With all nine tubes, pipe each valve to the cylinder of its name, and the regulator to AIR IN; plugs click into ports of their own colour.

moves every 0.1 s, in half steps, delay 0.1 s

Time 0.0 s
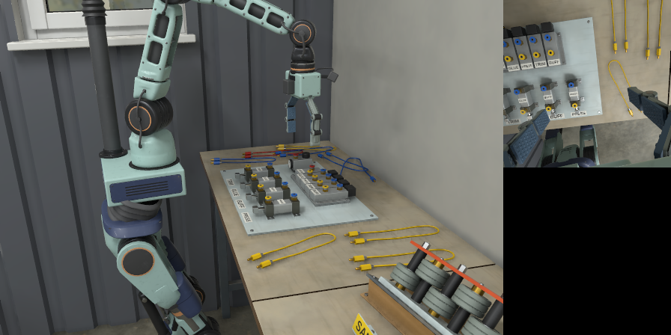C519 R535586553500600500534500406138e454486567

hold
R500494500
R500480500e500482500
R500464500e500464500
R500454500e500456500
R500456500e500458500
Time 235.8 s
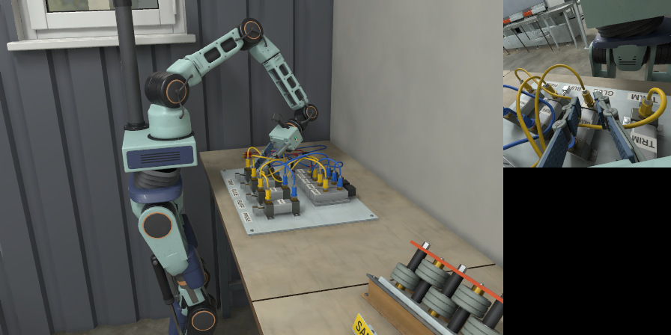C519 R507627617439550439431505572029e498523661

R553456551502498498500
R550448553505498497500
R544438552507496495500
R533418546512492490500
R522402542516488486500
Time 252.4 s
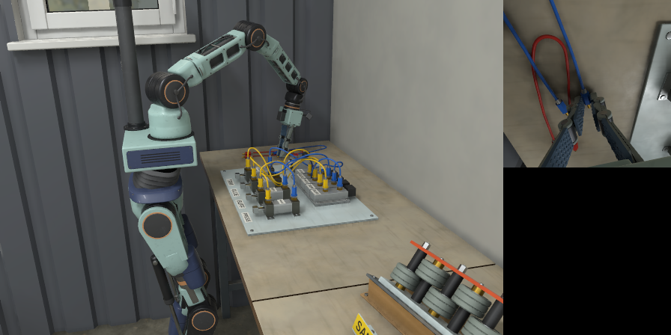C519 R530643705477597489542499409015e500524659

hold
hold
hold
R502490498502508500500
R500482498502520500500
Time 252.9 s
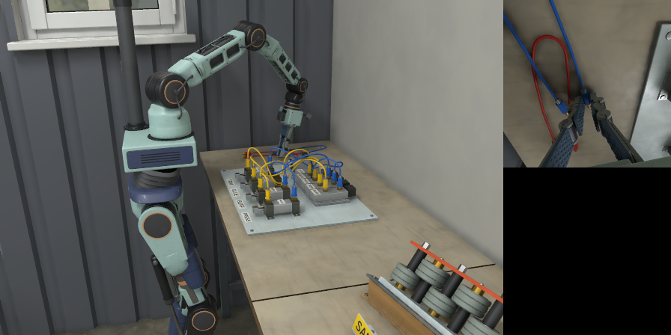C519 R530643705477597489541500409014e500524659

R499482494500528502500
R497488491500534502500e505482481
R496494489500536502500e505482479
R494498487500536500500
R492500487500536500500
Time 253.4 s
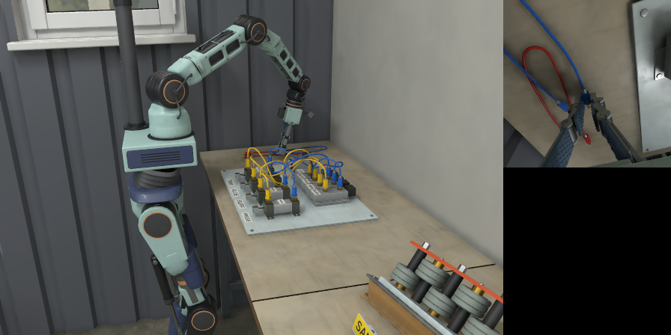C519 R529640703474597497513501401014e500519654

R494498489500538500500
R494500489500536502500
R494500489500536502500
R492500489500536500500
R494502489500534500500
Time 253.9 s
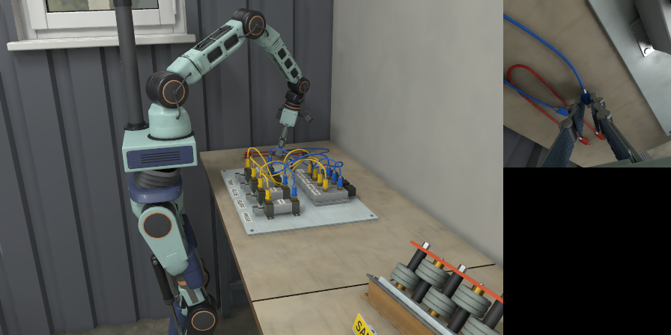C519 R527640700474596506479500402014e500514650

R495508491500528500500
R497516493500522502500
R498520498500514500500
R498520500500508500510
R498512500500504500506
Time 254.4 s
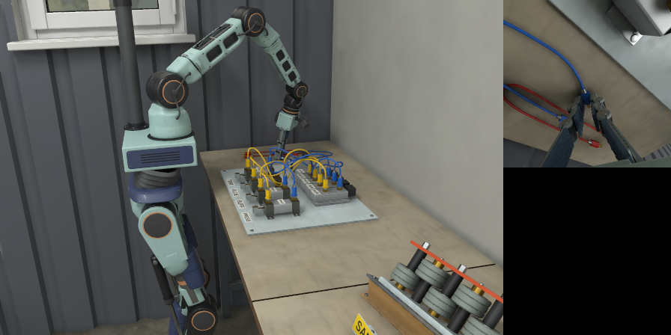C519 R526643698476596511459501409014e499512649

hold
hold
R500502500500500502500
R502502498506500513500
R504502499512500524500
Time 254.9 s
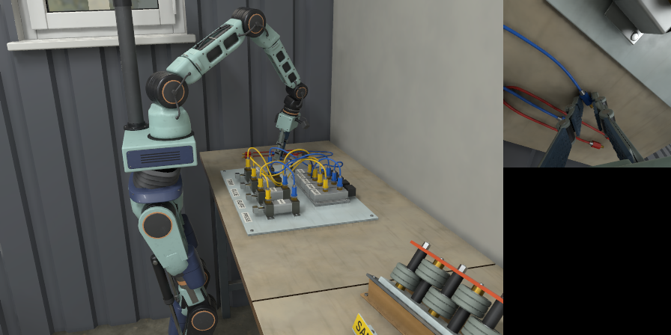C519 R526643698474596512457500410020e500512649

R507502497515500531500
R507502497515500531500
R504502499515500531500
R504504499515500531500
R504506499515500531500
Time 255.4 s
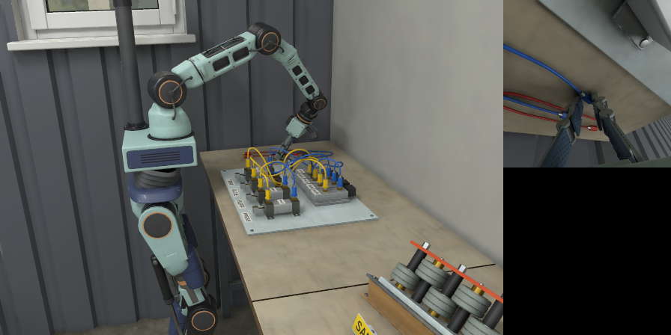C519 R528643698449582524457500410020e512525640

R505506497514500529500
R502506498509500518500
hold
hold
R500496500498500498508
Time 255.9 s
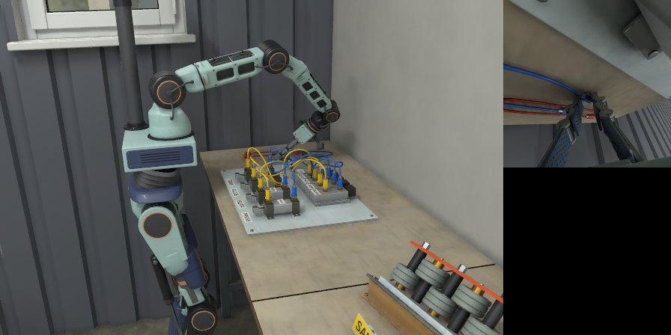C519 R528644697436570531457501410020e518540635

R500488500
R500480502500494498500
R500480502499488496500
R502488502497478493500
R502496502497472493500
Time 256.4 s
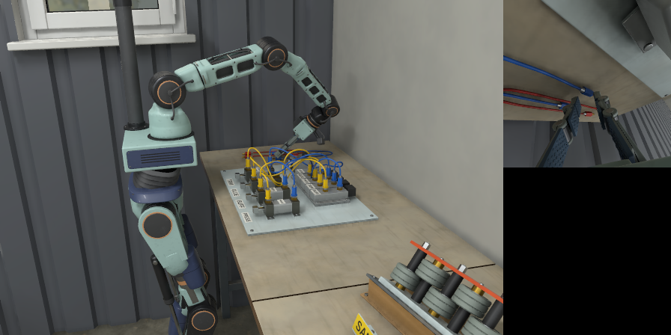C519 R528640697436572526463501407028e517537636

R500502502497468493500
R500504500497468491500
R500508500497474491500
R500512500499482494500
R500518500498490498500
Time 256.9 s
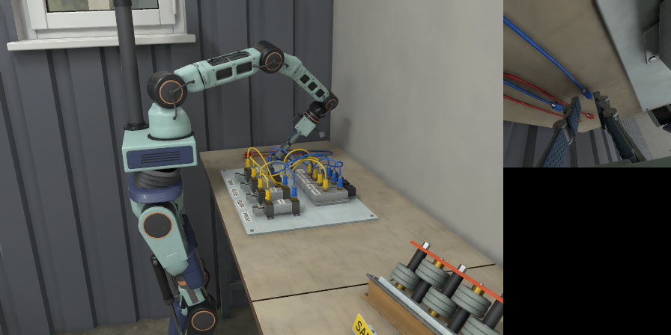C519 R529641698437577507488500401028e515541645

R500518500
R500512500
hold
R500504500500500500500
R500504500500500500472
hold
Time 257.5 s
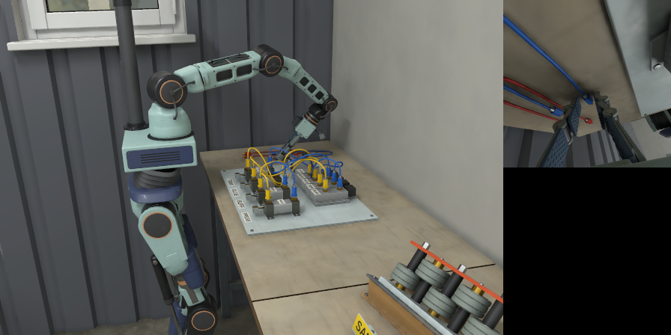C519 R529643698437577505492500400028e514544647

hold
hold
hold
hold
hold
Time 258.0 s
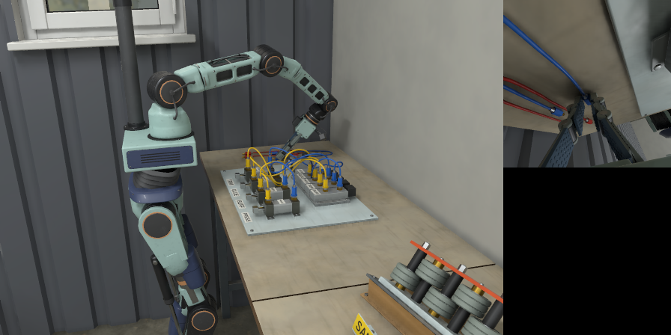C519 R529643698437577505492500400014e514544647

hold
R498502500500500500514
hold
hold
hold
